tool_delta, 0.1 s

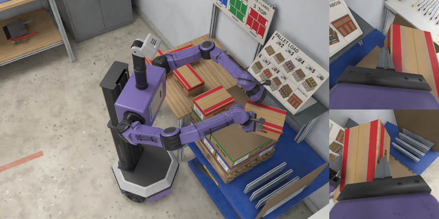R 465 1319 861, 67 73 10, -18 29 -94, 0. L 548 1317 997, 70 61 -37, -45 -3 -89, 0. Base. Camera 1705, -1 80 60, 100 2 0

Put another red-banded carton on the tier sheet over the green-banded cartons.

R483468495494507514500 L502491501483499512501 B500500500
